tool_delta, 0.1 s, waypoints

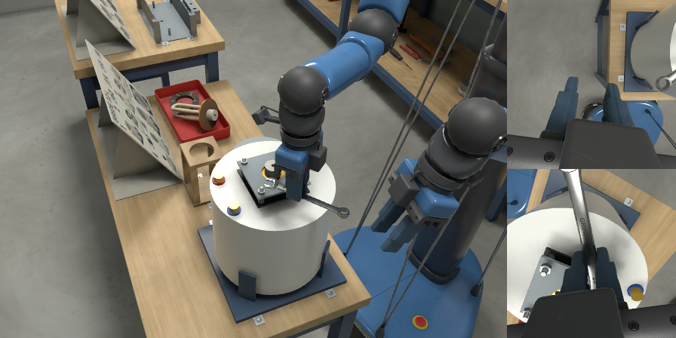R 88 663 635, 3 100 -1, -51 0 -86, 13. L 217 608 485, -37 93 -8, -22 0 98, 30. Base. Camera 1691, 1 69 72, 100 -1 0

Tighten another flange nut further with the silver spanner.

R505501516500500495487 L500501500500499501500 B500500500
